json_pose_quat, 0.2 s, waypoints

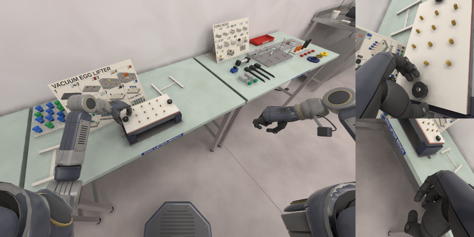R 421 -362 193, 1 0 -100, 42 91 1, 7, tips 17 30 107, 18 63 108, 7 43 74, -10 40 66, -21 39 59. L 538 274 126, 0 0 -100, -92 39 0, 49, tips 16 -15 124, 24 -78 125, 6 -79 125, -10 -40 65, -21 -40 58. Base. Head 0 52. Camera 108 -1 675, 61 0 -79, 0 -100 0
{"right": {"position": [0.421, -0.362, 0.193], "rotation": [0.005, 0.216, 0.976, 0.002], "gripper": 0.007, "thumb": [0.017, 0.030, 0.107], "index": [0.018, 0.063, 0.108], "middle": [0.007, 0.043, 0.074], "ring": [-0.010, 0.040, 0.066], "little": [-0.021, 0.039, 0.059]}, "left": {"position": [0.538, 0.274, 0.126], "rotation": [0.002, -0.550, 0.835, -0.001], "gripper": 0.049, "thumb": [0.016, -0.015, 0.124], "index": [0.024, -0.078, 0.125], "middle": [0.006, -0.079, 0.125], "ring": [-0.010, -0.040, 0.065], "little": [-0.021, -0.040, 0.058]}, "base": [0.000, 0.000, 0.000], "head": [0.000, 0.909]}

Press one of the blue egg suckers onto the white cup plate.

{"right": {"gripper": 0.008, "middle": [0.007, 0.043, 0.073]}, "left": {"position": [0.506, 0.309, 0.154], "rotation": [0.003, -0.488, 0.873, 0.000], "gripper": 0.041, "thumb": [0.015, -0.021, 0.124], "index": [0.024, -0.075, 0.125], "middle": [0.006, -0.075, 0.125], "ring": [-0.010, -0.040, 0.066], "little": [-0.021, -0.039, 0.059]}, "head": [-0.001, 0.907]}
